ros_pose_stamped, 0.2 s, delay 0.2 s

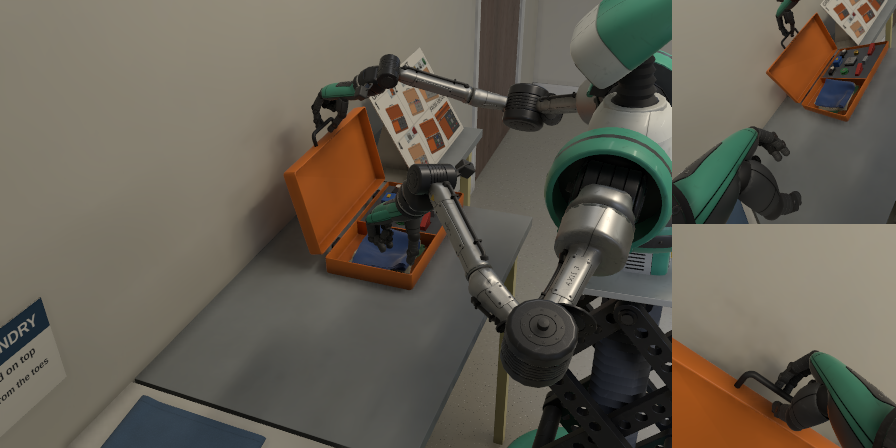R 736 -220 1088, 34 0 -94, 94 0 34, 14, tips 15 33 125, 24 62 126, 6 62 126, -10 40 66, -21 39 59. L 378 222 1066, -1 -1 -100, -90 44 0, 51, tips 15 -14 124, 24 -80 126, 6 -80 125, -10 -41 66, -22 -39 60. Base. Camera -62 1324 1838, 39 -76 -51, -91 -42 -6
right_pose: {position: {x: 0.7360, y: -0.2201, z: 1.0879}, orientation: {x: 0.697, y: 0.696, z: 0.124, w: 0.123}}
right_gripper: {position: 0.0138}
right_thumb: {thumb_x: 0.0150, thumb_y: 0.0328, thumb_z: 0.1246}
right_index: {index_x: 0.0241, index_y: 0.0615, index_z: 0.1260}
right_middle: {middle_x: 0.0063, middle_y: 0.0616, middle_z: 0.1260}
right_ring: {ring_x: -0.0096, ring_y: 0.0404, ring_z: 0.0657}
right_little: {little_x: -0.0213, little_y: 0.0393, little_z: 0.0591}
left_pose: {position: {x: 0.3777, y: 0.2220, z: 1.0656}, orientation: {x: 0.530, y: -0.848, z: 0.002, w: 0.004}}
left_gripper: {position: 0.0511}
left_thumb: {thumb_x: 0.0146, thumb_y: -0.0138, thumb_z: 0.1243}
left_index: {index_x: 0.0240, index_y: -0.0798, index_z: 0.1256}
left_middle: {middle_x: 0.0065, middle_y: -0.0800, middle_z: 0.1252}
left_ring: {ring_x: -0.0099, ring_y: -0.0406, ring_z: 0.0656}
left_little: {little_x: -0.0217, little_y: -0.0389, little_z: 0.0596}
base: {forward: 0.0000, left: 0.0000, turn_left: 0.000}

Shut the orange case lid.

right_pose: {position: {x: 0.7108, y: -0.2204, z: 1.0948}, orientation: {x: 0.695, y: 0.694, z: 0.133, w: 0.131}}
right_gripper: {position: 0.0129}
right_thumb: {thumb_x: 0.0151, thumb_y: 0.0326, thumb_z: 0.1247}
right_index: {index_x: 0.0231, index_y: 0.0597, index_z: 0.1251}
right_middle: {middle_x: 0.0063, middle_y: 0.0598, middle_z: 0.1250}
right_ring: {ring_x: -0.0096, ring_y: 0.0405, ring_z: 0.0657}
right_little: {little_x: -0.0210, little_y: 0.0393, little_z: 0.0592}
left_pose: {position: {x: 0.3775, y: 0.2219, z: 1.0657}, orientation: {x: 0.530, y: -0.848, z: 0.002, w: 0.004}}
left_gripper: {position: 0.0516}
left_thumb: {thumb_x: 0.0148, thumb_y: -0.0128, thumb_z: 0.1243}
left_middle: {middle_x: 0.0064, middle_y: -0.0801, middle_z: 0.1251}
left_ring: {ring_x: -0.0100, ring_y: -0.0406, ring_z: 0.0651}
left_little: {little_x: -0.0215, little_y: -0.0389, little_z: 0.0597}
base: {forward: 0.0000, left: -0.0001, turn_left: 0.000}
